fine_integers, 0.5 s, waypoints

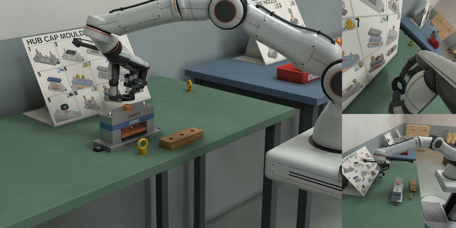R 771 112 55, -2 -1 -100, 11 -99 1, 27, tips 24 34 155, 24 99 157, 9 64 89, -15 61 79, -31 60 72. Base. Camera -550 1366 608, 63 -71 -32, -75 -67 -1
77118,11218,5539,31246,1702,-254,2664,2419,3369,15516,2400,9934,15655,925,6391,8898,-1477,6112,7934,-3144,5962,7213,0,0,0

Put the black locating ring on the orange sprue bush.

68882,19153,9809,29566,10160,27,1117,2443,4987,14911,2591,8341,14973,928,6393,8888,-1513,6162,7891,-3079,5953,7215,-13,-5,-1
